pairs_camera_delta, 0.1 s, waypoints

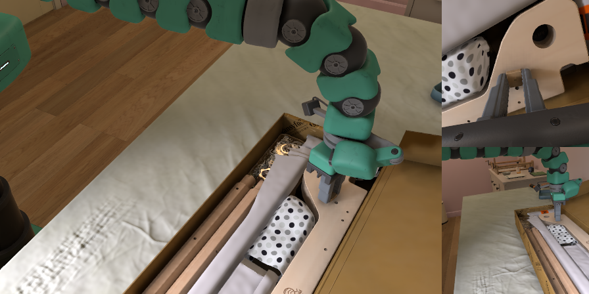R 194 79 802, -1 74 68, 73 -46 51, 19. Camera 1413, 1 -74 -67

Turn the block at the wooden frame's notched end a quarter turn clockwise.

position x=+0 y=+0 z=+0 rotation rx=-0.2 ry=+9.8 rz=+9.0 grip=-5
